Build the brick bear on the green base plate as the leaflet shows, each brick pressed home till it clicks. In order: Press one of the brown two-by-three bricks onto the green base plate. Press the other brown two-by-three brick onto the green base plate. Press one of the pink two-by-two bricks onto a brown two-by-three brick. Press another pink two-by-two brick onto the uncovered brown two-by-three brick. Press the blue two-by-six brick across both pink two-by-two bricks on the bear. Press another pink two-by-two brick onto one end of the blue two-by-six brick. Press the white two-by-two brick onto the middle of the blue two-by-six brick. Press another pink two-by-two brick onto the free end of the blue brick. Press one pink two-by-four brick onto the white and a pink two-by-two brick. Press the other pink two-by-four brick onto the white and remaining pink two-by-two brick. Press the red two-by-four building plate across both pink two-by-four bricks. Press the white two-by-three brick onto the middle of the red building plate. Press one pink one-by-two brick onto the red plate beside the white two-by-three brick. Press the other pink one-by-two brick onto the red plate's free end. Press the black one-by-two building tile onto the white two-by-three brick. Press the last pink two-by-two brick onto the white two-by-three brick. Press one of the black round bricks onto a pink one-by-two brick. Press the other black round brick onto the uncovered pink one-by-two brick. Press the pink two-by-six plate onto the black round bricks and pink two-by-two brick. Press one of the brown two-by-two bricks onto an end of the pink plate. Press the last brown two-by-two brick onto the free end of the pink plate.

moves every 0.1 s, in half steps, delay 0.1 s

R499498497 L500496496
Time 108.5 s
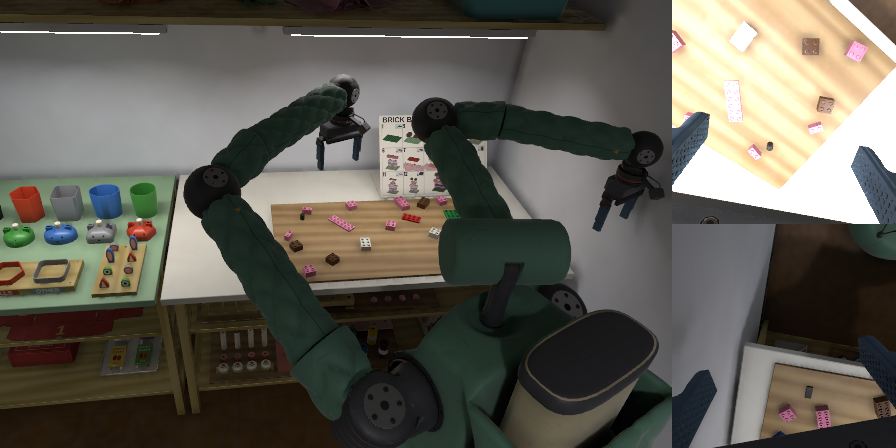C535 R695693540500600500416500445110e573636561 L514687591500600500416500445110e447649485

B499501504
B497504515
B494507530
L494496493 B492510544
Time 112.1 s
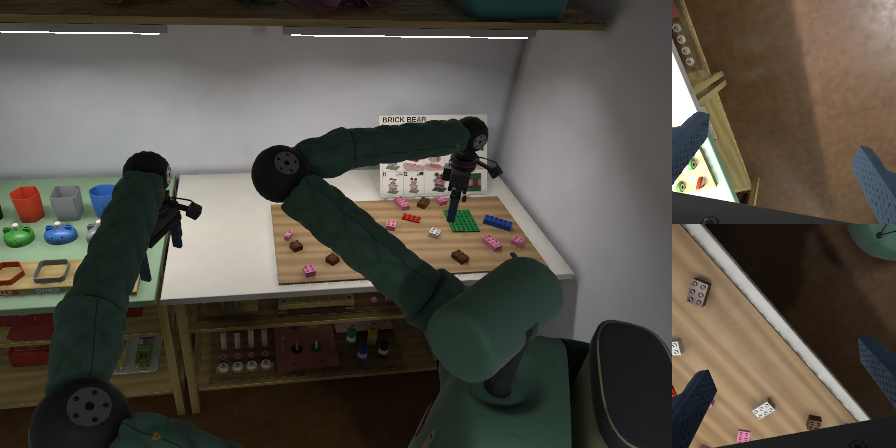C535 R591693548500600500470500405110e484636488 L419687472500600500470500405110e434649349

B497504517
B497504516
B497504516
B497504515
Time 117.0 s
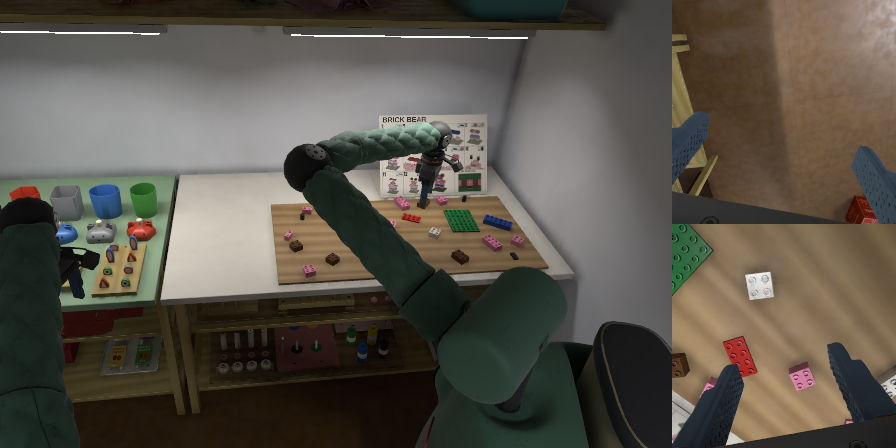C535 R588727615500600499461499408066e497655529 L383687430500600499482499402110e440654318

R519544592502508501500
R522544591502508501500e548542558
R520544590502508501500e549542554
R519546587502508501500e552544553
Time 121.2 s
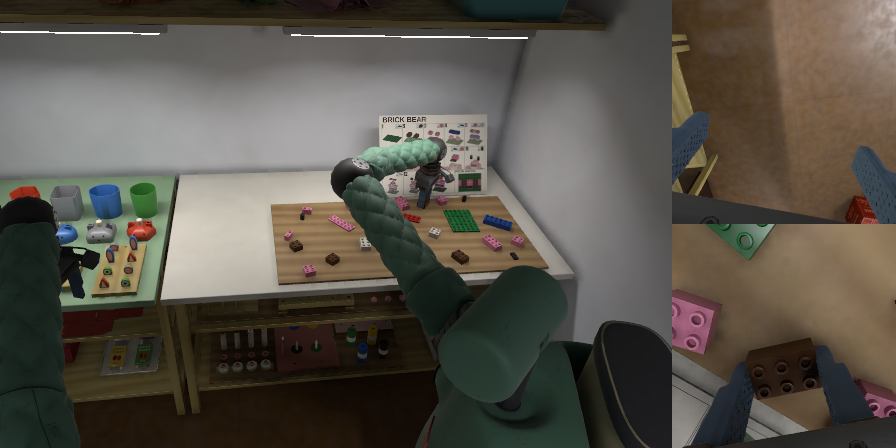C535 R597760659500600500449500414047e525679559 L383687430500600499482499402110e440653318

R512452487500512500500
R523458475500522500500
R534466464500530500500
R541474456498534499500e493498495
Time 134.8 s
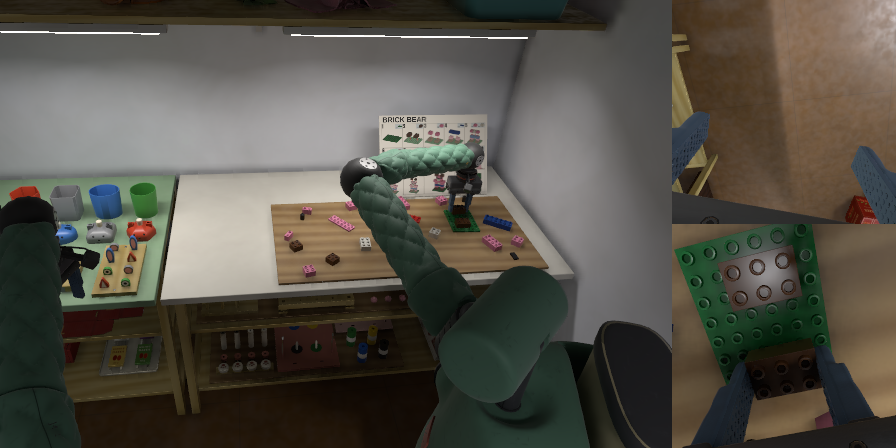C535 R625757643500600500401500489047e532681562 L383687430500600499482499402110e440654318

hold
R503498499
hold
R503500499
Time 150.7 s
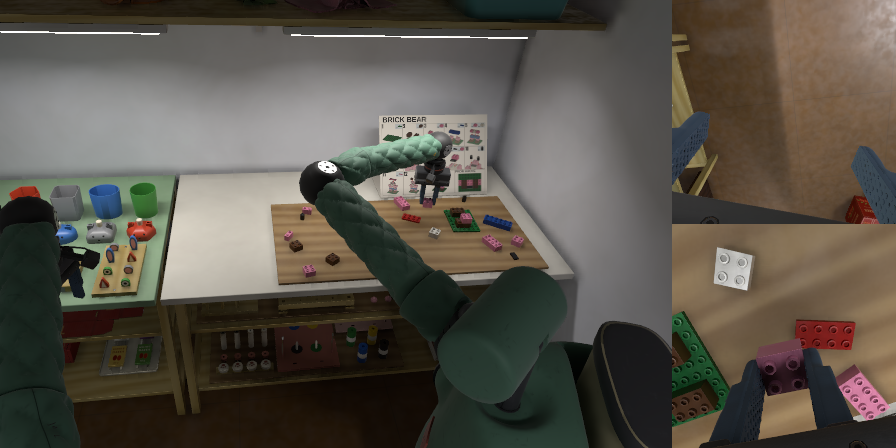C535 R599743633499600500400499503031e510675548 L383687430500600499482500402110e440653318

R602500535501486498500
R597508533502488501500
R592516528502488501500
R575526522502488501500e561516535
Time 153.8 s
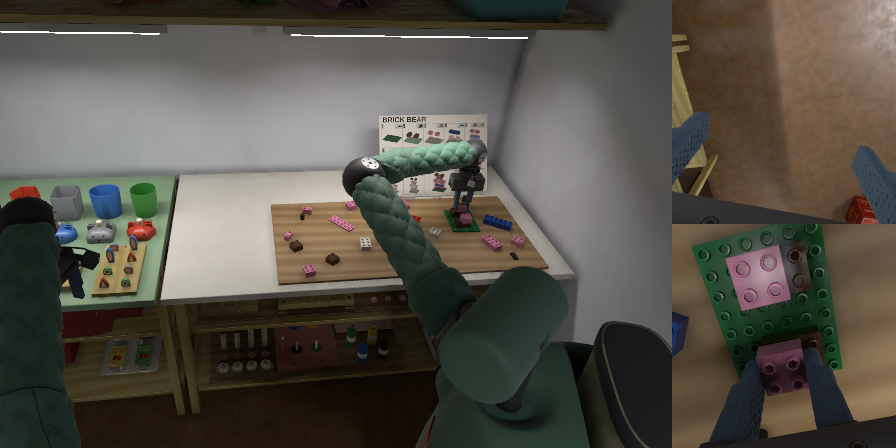C535 R627754644500600500401500489031e533681563 L383687430500600499482500402110e440654318

R501514498
R501514498
R501516496
hold
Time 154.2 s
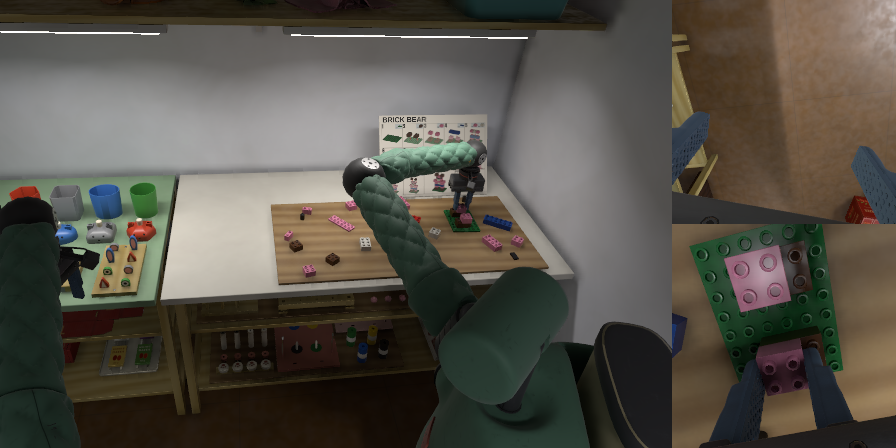C535 R627755644500600500401500489031e533681563 L383687430500600500482500402110e440654318

hold
R501506498
R501498498500500500510
R501496498500500500509
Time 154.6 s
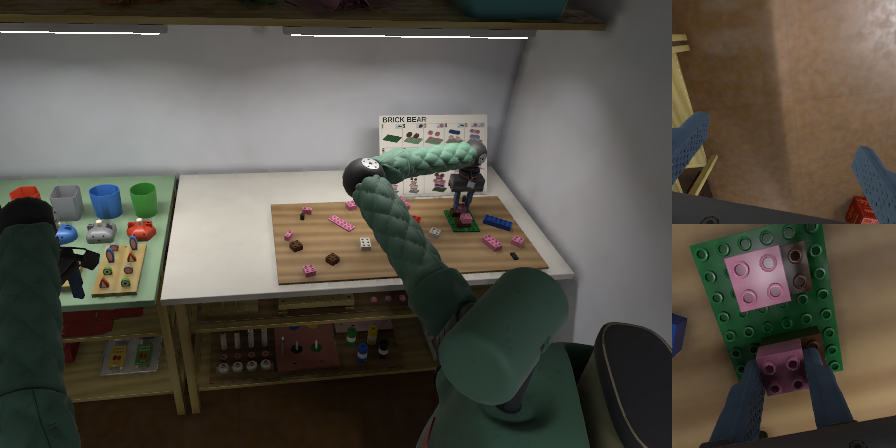C535 R627755644500600500401500489031e533681563 L383687430500600499482499402110e440654318

hold
hold
R501490496
R501480496
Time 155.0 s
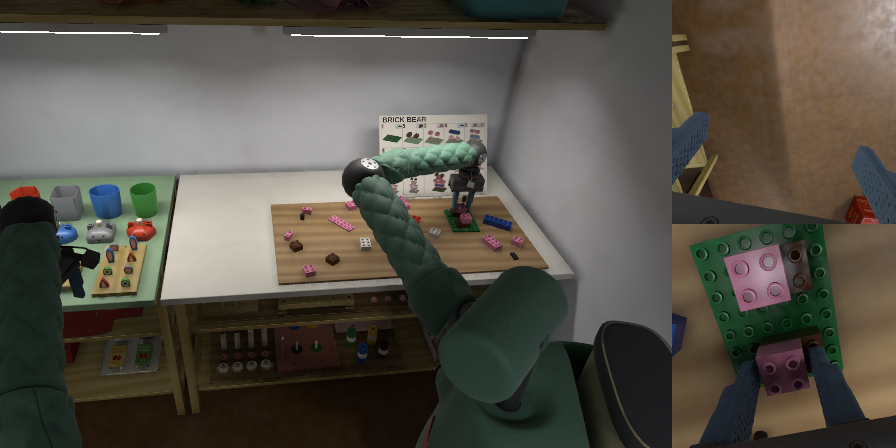C535 R627754644500600500401500489040e533681563 L383687430500600499482499402110e440654318

R503468497500498500500
R510464496500490500500
R518466492499482502510
R529470488499474502500
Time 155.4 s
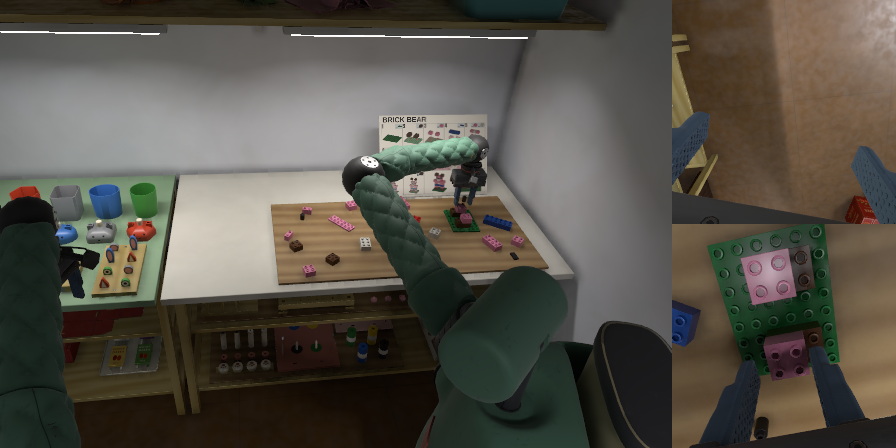C535 R628749643500600500401500485040e533680562 L383687430500600499482499402110e440654318

R538474485500466500500
R543482483500464500500e521490506
R549488481500464500500
R549492479500464500500
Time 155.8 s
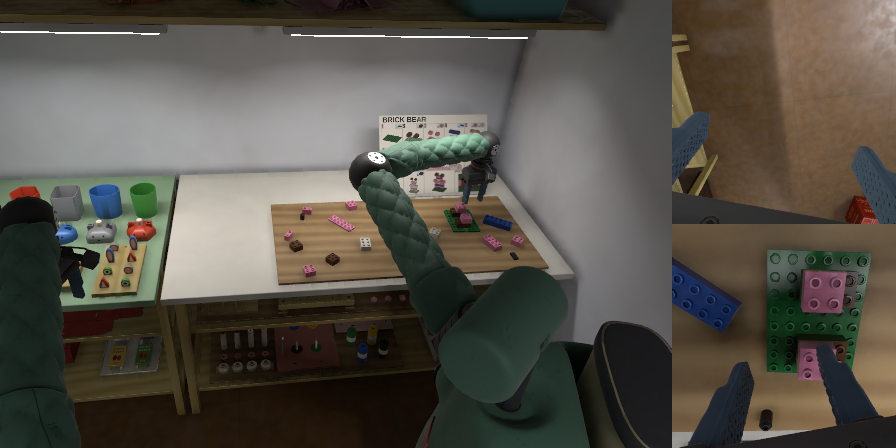C535 R636745640500600500408500461050e538677564 L383687430500600499482500402110e440654318

R549496481500464500500
R549500481502464501500
R549504481502462501500
R546508482500464500500
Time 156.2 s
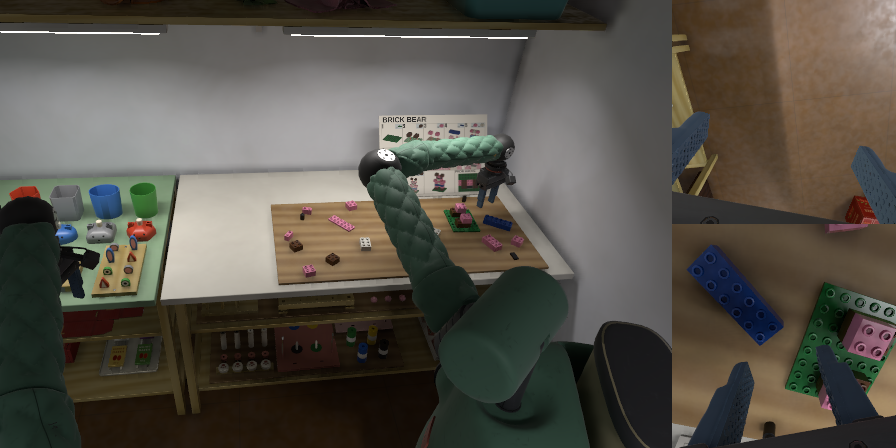C535 R646745637499600500422500438050e544675566 L383687430500600499482499402110e440654318

R546512482501464498500
R543518483501464498500
R538522485500466500500
R529524488500472500500
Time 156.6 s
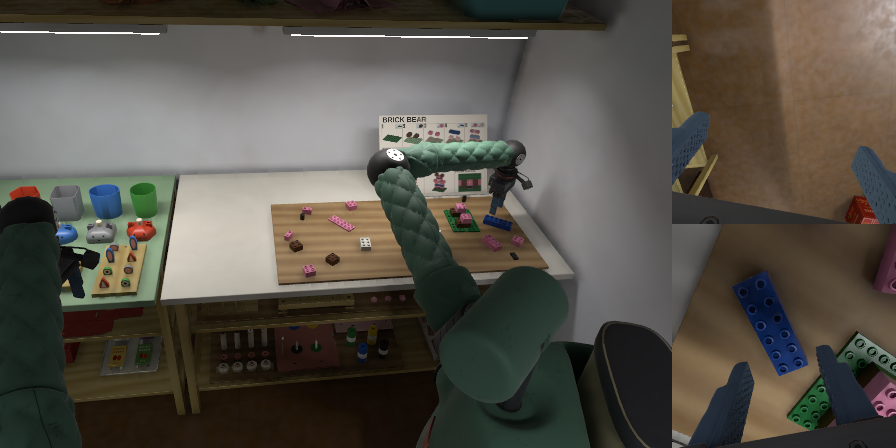C535 R655749633500600500442500419050e550676568 L383687430500600499482500402110e440654318

R518522492500476500500
R509518495500484500500e506502502
R503514497500492500500e502500501
R503506497
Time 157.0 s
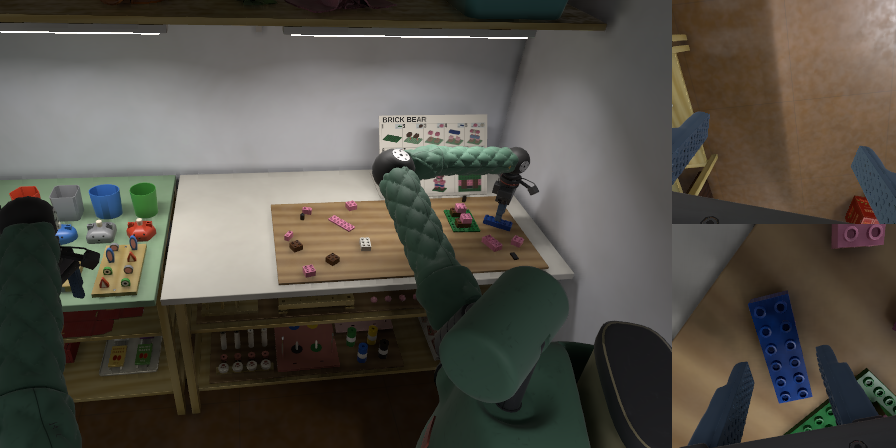C535 R658754632500600500454500411050e553676569 L383687430500600499482499402110e440654318

R503500497
hold
hold
R500512500
R500528500
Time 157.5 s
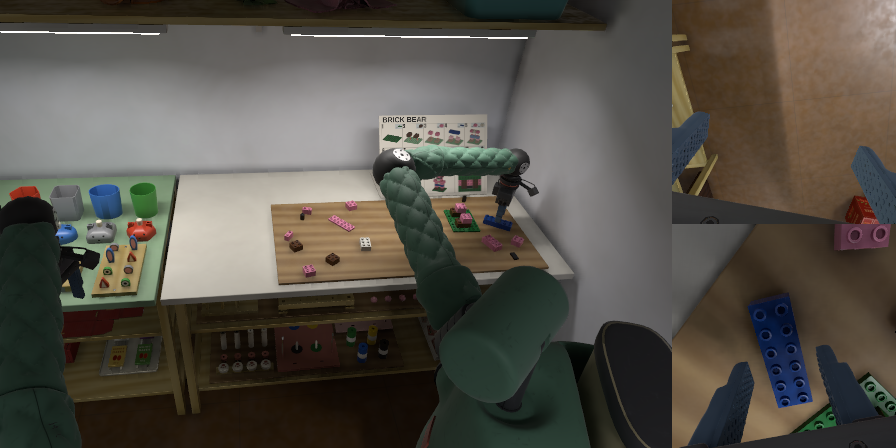C535 R659755632500600500455500411050e554676569 L383687430500600499482499402110e440654318

R500532500
R501526498
R501512498
hold
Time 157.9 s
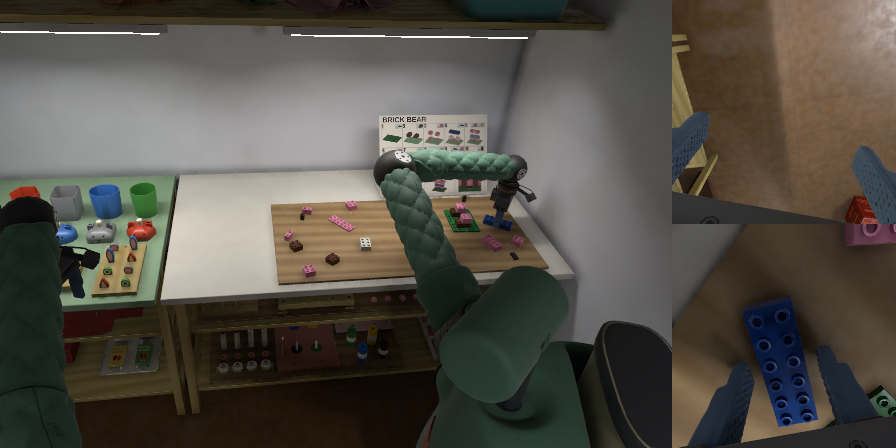C535 R659761633500600500455500411050e554678570 L383687430500600499482499402110e440654318

hold
R501496498500500500460
R501496498500500500460
R501496498500500500460
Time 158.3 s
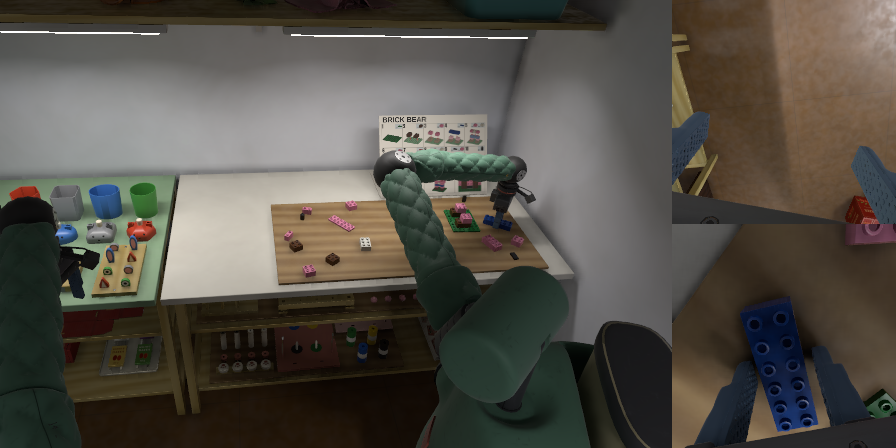C535 R658762633500600500455500411033e554678570 L383687430500600499482500402110e440654318

R501496496500500500490
R503496497502500501490
R503496499502500501490
hold
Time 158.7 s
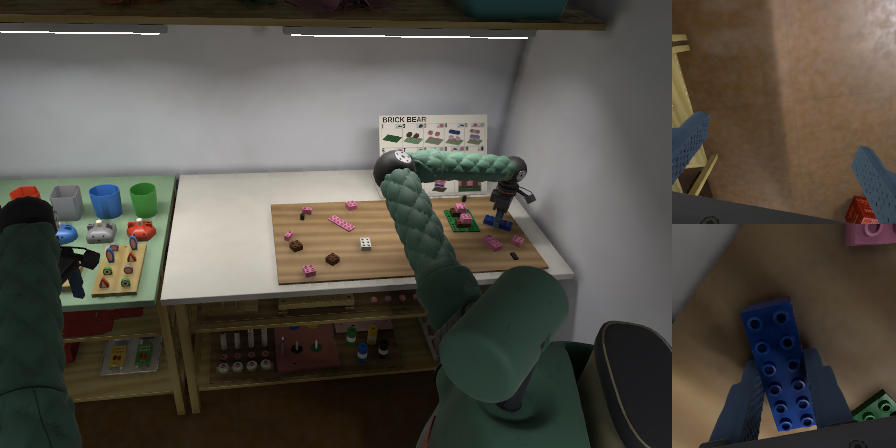C535 R659762632500600500455500411031e554678570 L383687430500600499482499402110e440654318

hold
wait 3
R501484498
R499470497500504500500
R494462498500516500500
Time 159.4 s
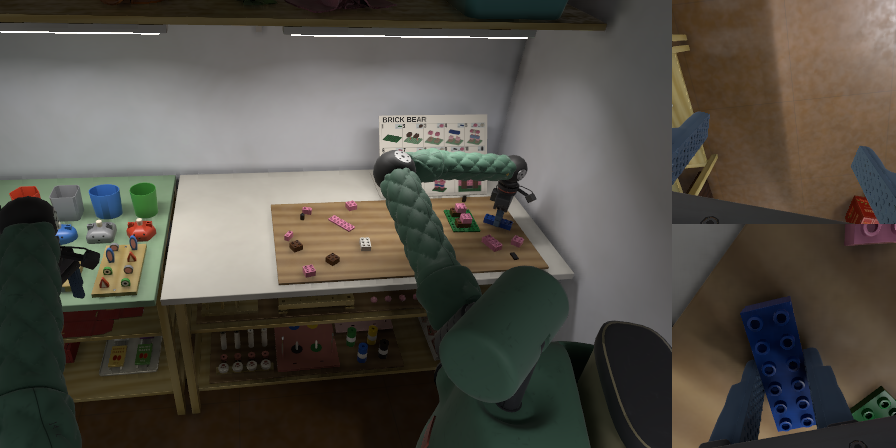C535 R658760633500600500455500411031e554678570 L383687430500600499482499402110e440654318

R492458499500526500500
R485454500500532500500
R476454501499534502500
R467456502500534500500
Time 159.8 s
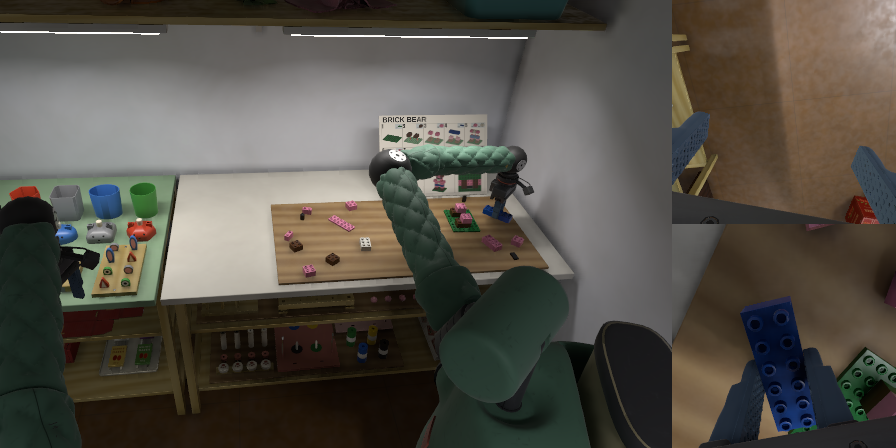C535 R655751633500600500438500422031e551677568 L383687430500600499482499402110e440654318

R465460501500536500500
R458466502500536500500
R458470502499536502500
R455476504499536502500e463496485
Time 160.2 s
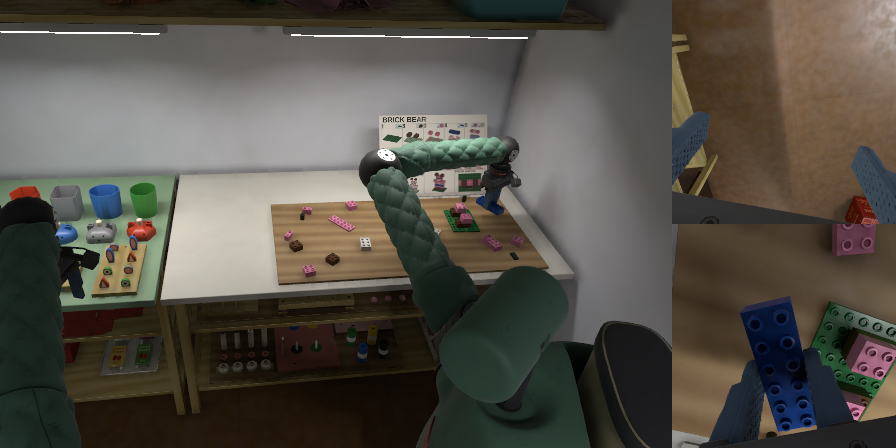C535 R647744634500600500419500441031e544675566 L383687430500600499482499402110e440654318

R454480503500536500500e459496484
R449486503500536500500
R449492503500534500500
R454502503499534502500
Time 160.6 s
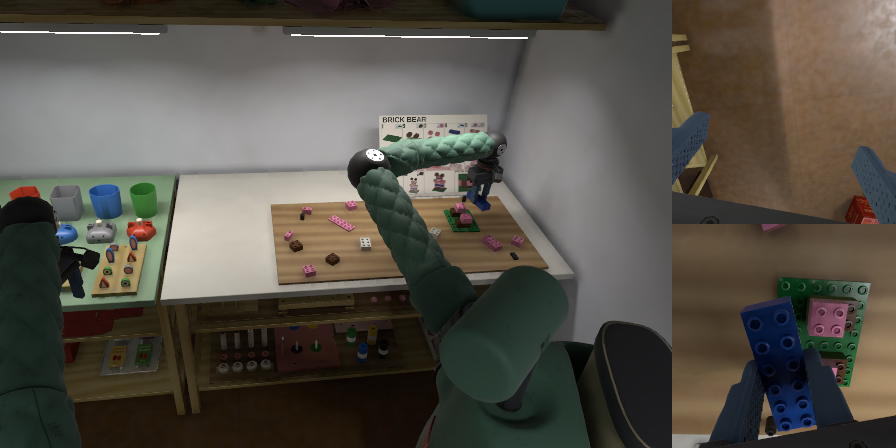C535 R636741635500600500406500465031e536674563 L383687430500600499482499402110e440654318

R458512502499532502500
R471520501500528500500
R485524500500522500500
R494524500
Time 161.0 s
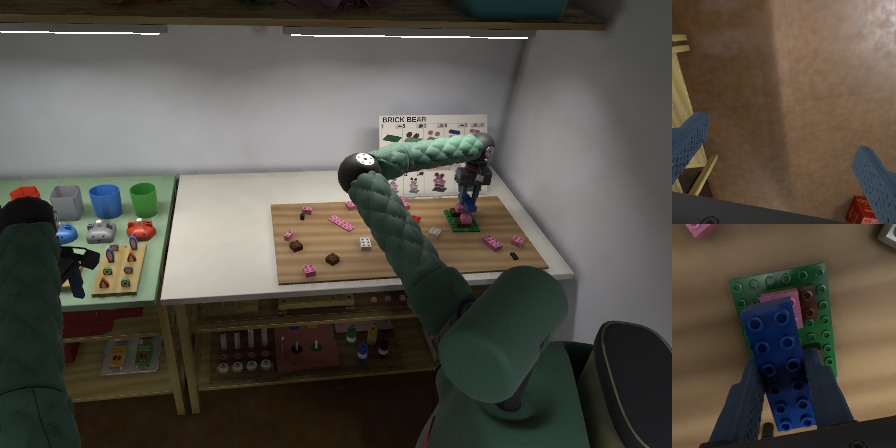C535 R628745636500600500401500486031e530676560 L383687430500600499482499402110e440654318

R501518498
R501510498
hold
hold
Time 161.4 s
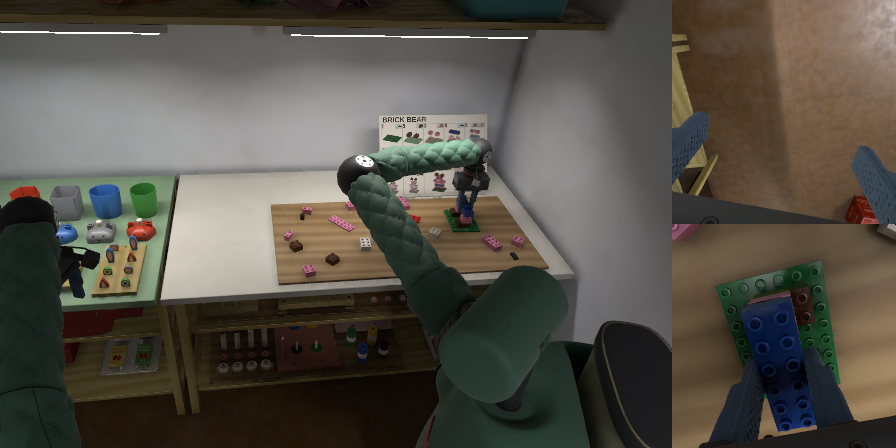C535 R627749636500600500401499489031e530678561 L383687430500600499482499402110e440653318

hold
R503496499500502500500
hold
hold
R501498498501500498500
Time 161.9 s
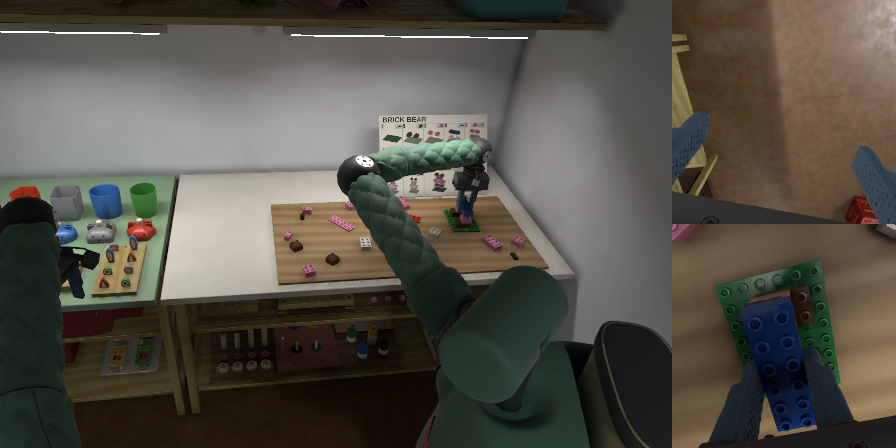C535 R628749636500600500401500490031e530678561 L383687430500600499482499402110e440654318

R501500498501502498500
R501502498
R503502497
R503504497
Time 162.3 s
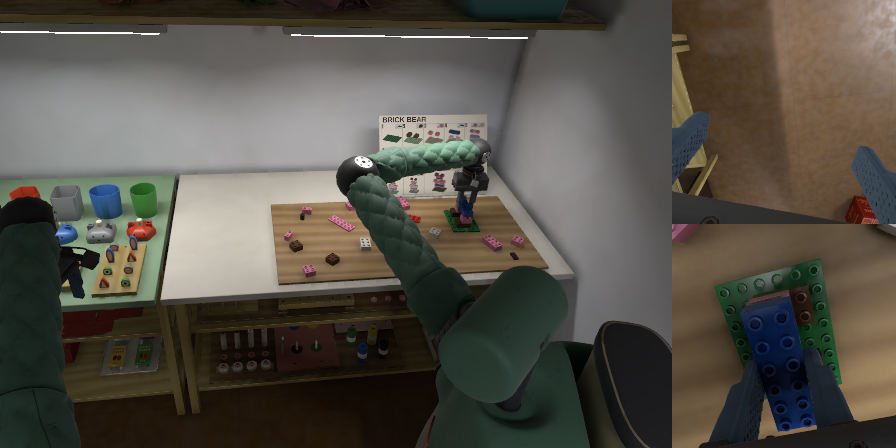C535 R627749636501600500400501491031e529679560 L383687430500600499482499402110e440654318

R501502498
hold
hold
R501508498
R501512498
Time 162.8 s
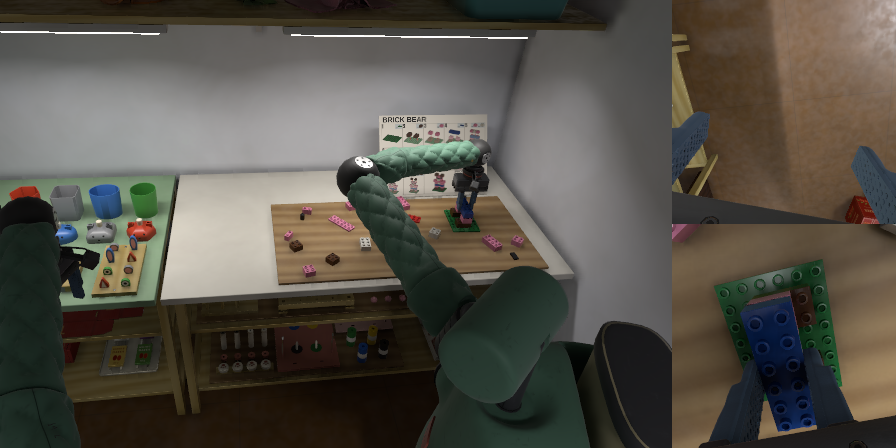C535 R628750636501600500400501491031e529679561 L383687430500600499482500402110e440654318

R501518498
R501524498
R501528498
R501530498
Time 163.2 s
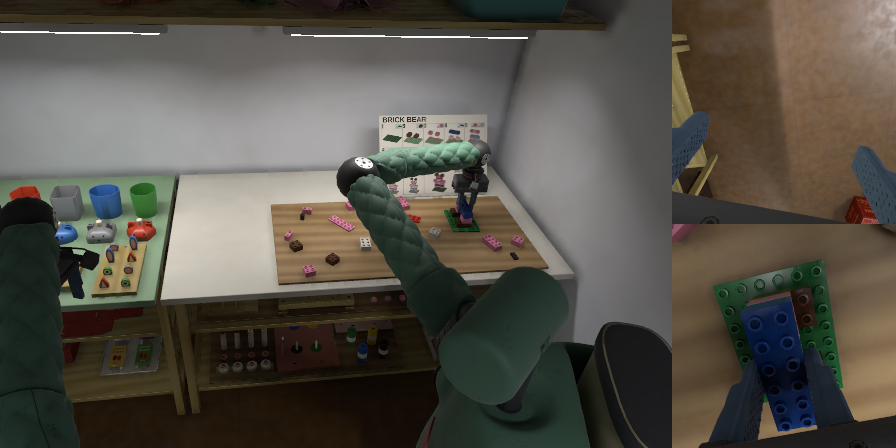C535 R628751636501600500400501491031e529680561 L383687430500600500482500402110e440653318

hold
hold
R501514498
R501500498500500500514
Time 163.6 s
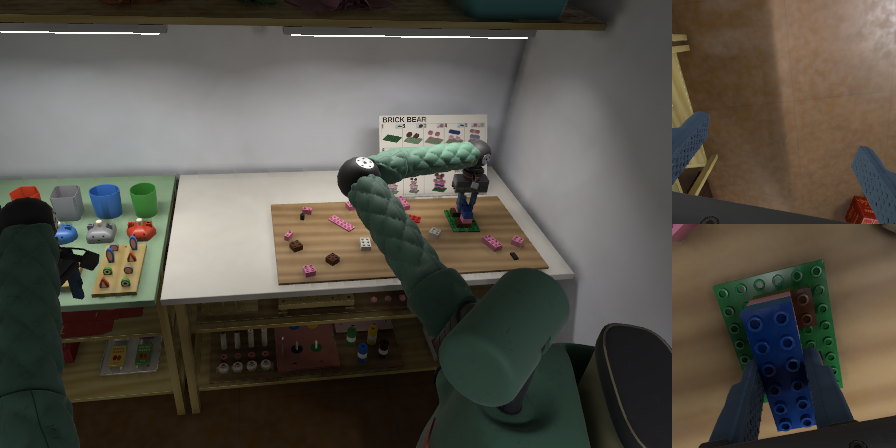C535 R628751636501600500400501491031e530680561 L383687430500600500482500402110e440653319

R501496498
hold
hold
R500488494
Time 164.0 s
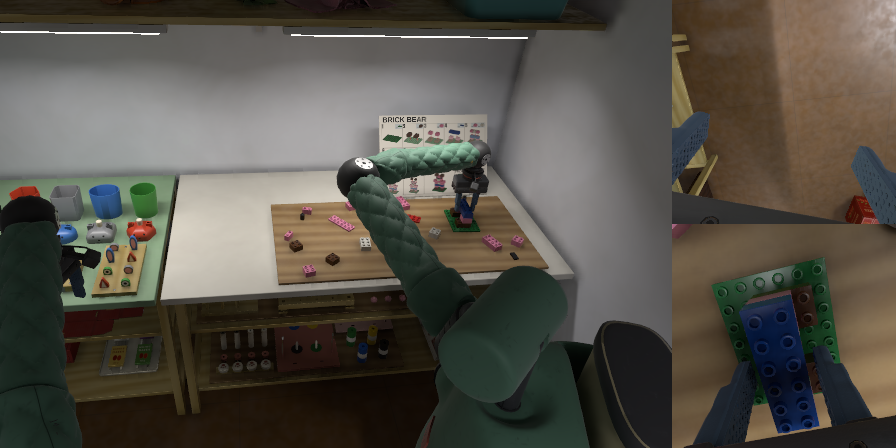C535 R628751636501600500400501491045e529680561 L384687431500600499482499402110e440654318

R501478496
R501464498500500500505
R498450499e496482494
R491444501e492484493
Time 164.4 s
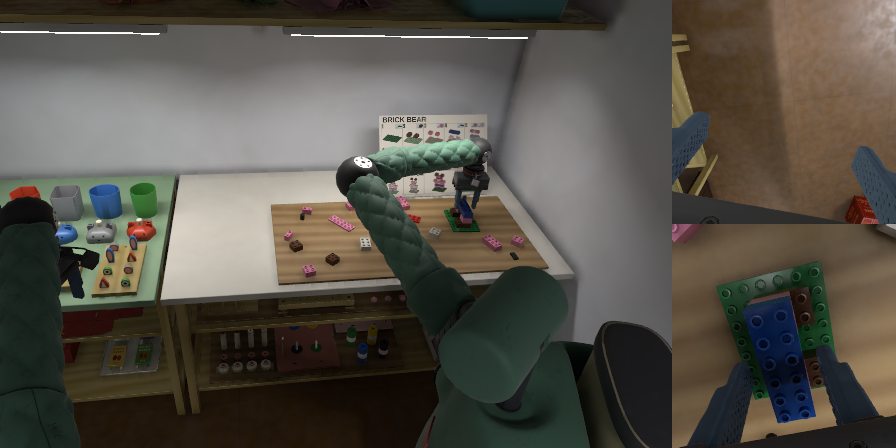C535 R628747636501600500400501491050e529679560 L383687430500600499482500402110e440654318

R466452504500496500500e476492486
R437468507500492500500e456496476
R410482509500490500500e444496469
R396490512500488500500
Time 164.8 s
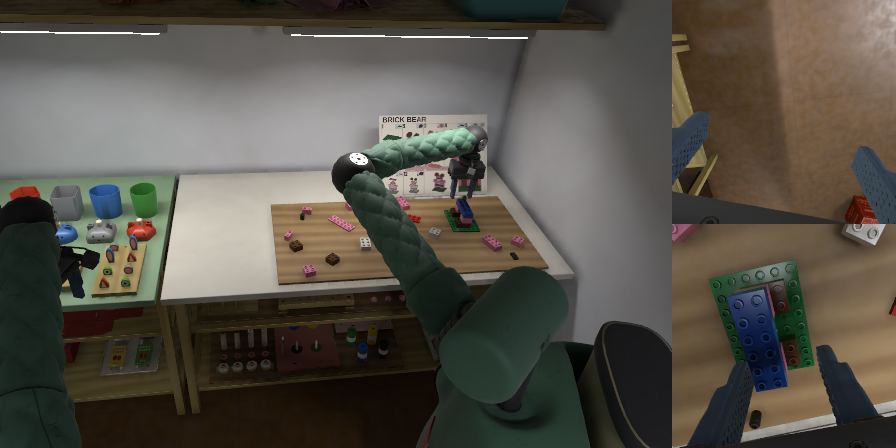C535 R620738637501600500401501488050e524675557 L383686430500600499482500402110e440654318

R393496513499488502500
R392502512499488502500
R396504512500490500500
R392506512500490500500e446510463
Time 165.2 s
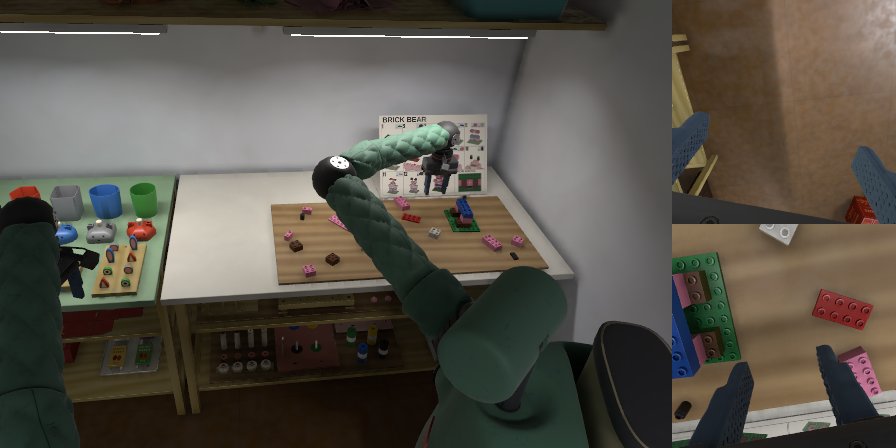C535 R597738640500600500402500480050e512674549 L383687430500600499482499402110e440654318

R394508511500488500500
R393508513501488503500
R395512514501490503500
R393514513499488502500e461518469
